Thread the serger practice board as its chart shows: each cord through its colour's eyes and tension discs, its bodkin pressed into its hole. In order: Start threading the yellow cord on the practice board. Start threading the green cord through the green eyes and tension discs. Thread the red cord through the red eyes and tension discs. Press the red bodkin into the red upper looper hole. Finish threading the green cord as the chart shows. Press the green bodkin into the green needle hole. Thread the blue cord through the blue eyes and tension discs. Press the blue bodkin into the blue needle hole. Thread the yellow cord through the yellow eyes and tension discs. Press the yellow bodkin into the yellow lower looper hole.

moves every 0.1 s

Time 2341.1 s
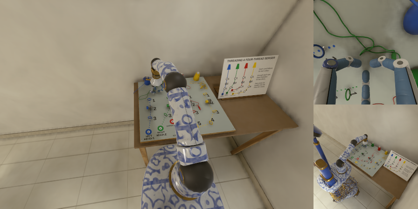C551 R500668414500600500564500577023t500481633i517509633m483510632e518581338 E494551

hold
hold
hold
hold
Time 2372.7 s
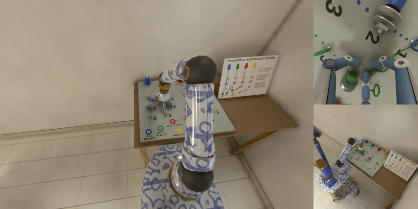C551 R512669378500600500491500600027t500479633i518510633m480511633e531554319 E494551

hold
Rm501499499
R500499500
R500498500t500502500i498499500m502498500
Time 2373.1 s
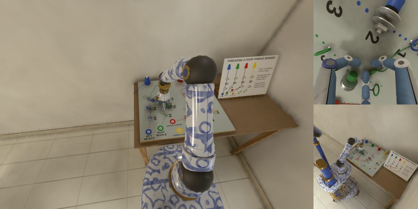C551 R512669378500600500491500600026t500479633i518510633m482511633e531554319 E494551

R500495500t500502498i497498498m503498498
R500493500t500502500i499499500m502499500
R500492500t500502499i498499499m502499499
R500492500t500501501i500500501m500500501
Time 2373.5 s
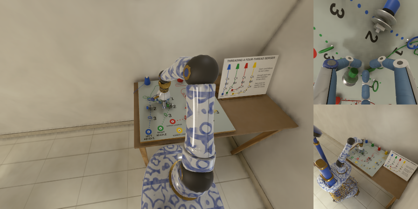C551 R512666378500600500491500600021t500481632i516509632m484509632e531552318 E494551

R500492500
R500492500
hold
hold
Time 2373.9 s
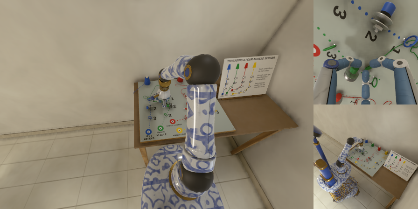C551 R512663378500600500491500600021t500481633i516509633m484509633e532551316 E494551

hold
hold
hold
hold
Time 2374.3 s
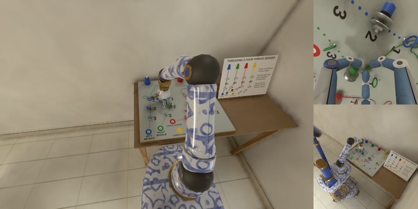C551 R512663378500600500491500600021t500481633i516509633m484509633e532551316 E494551

hold
hold
hold
hold
